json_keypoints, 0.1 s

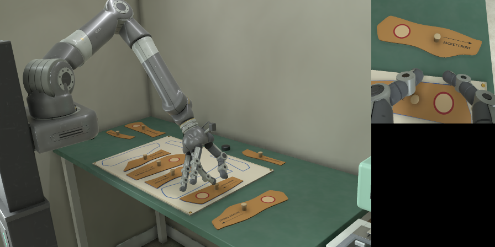R 463 -261 78, 6 -63 -78, -99 -15 5, 31, tips 0 -29 176, 30 124 157, 0 26 178, -30 125 157. Base. Camera -289 -1217 660, 53 79 -31, 81 -58 -8
{"arm": {"points": [456.2, -185.3, 171.2, 488.5, -256.8, 76.8, 437.7, -264.4, 79.1], "thumb": [0.0, -28.6, 175.9], "index": [30.3, 124.5, 156.9], "middle": [0.0, 26.1, 178.4], "ring": [-30.3, 124.8, 156.8]}, "base": [0.0, 0.0, 0.000]}

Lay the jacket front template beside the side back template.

{"arm": {"points": [468.7, -235.8, 170.0, 492.5, -310.6, 75.6, 440.9, -312.2, 78.0], "thumb": [0.0, -28.9, 175.9], "index": [30.3, 124.1, 157.0], "middle": [0.0, 25.5, 178.4], "ring": [-30.3, 125.0, 156.5]}}
